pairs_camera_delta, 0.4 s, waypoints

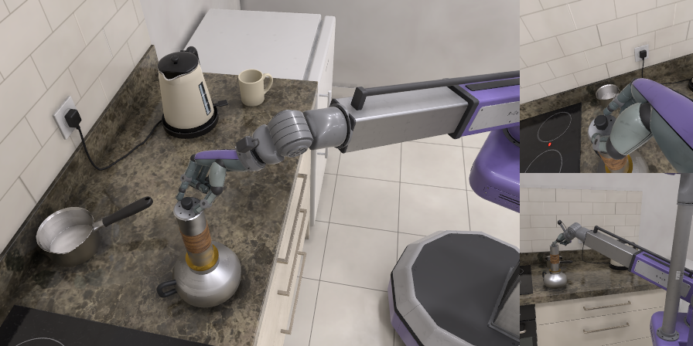R -132 52 872, -48 87 9, -74 -46 50, 16, tips 15 23 122, 15 72 123, 6 35 84, -8 31 78, -18 32 70. Base. Camera 946, -7 -69 -72

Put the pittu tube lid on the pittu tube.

position x=+3 y=-11 z=-3 rotation rx=+0.5 ry=+0.6 rz=-0.1 grip=+1 thumb thumb_x=+0 thumb_y=+0 thumb_z=+0 index index_x=+0 index_y=+0 index_z=+0 middle middle_x=+0 middle_y=+2 middle_z=+3 ring ring_x=+0 ring_y=+0 ring_z=-1 little little_x=+0 little_y=+0 little_z=+1 | base forward=+0 left=+0 turn_left=+0.0
